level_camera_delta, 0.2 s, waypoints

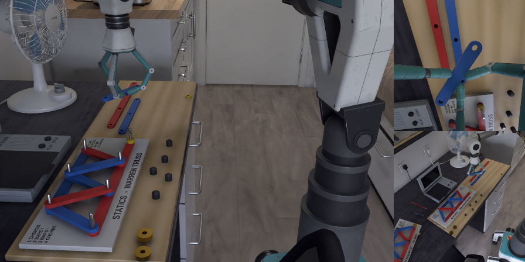R -196 435 1057, 0 100 1, 75 0 -67, 21, tips 0 -20 167, 12 9 166, -12 9 166. Base. Camera 513, 0 44 90, 100 0 0

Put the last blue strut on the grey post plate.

R494500432499517500485t500505498i498497498m502497498 B500500500
